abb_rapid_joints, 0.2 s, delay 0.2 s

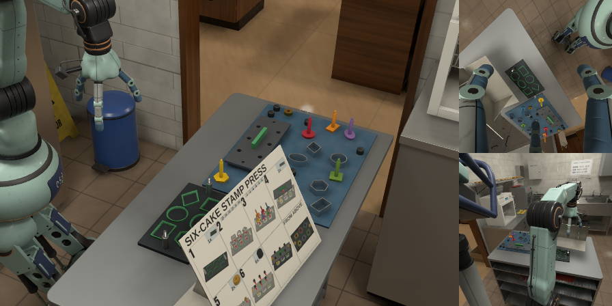R joints 43 3 82 4 90 -132, 324 -271 403, 0 0 -100, 0 100 0, 142, tips 0 -82 147, 71 41 147, -71 41 147. Torso joints 303. Base. Camera 608 -1499 1211, 1 79 -61, 100 0 2
MoveAbsJ [42.6,3.3,82.2,4.1,90.0,-132.4], vmax, fine, tool0;
g_MoveTo 142.1;
Set_thumb [0.0,-81.8,146.7];
Set_index [70.7,40.8,146.7];
Set_middle [-70.7,40.8,146.7];
Set_torso [302.9];
Set_base [0.0,0.0,0.0];

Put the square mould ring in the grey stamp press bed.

MoveAbsJ [42.7,3.4,82.2,4.1,90.0,-132.5], vmax, fine, tool0;
Set_base [50.5,56.0,-4.2];
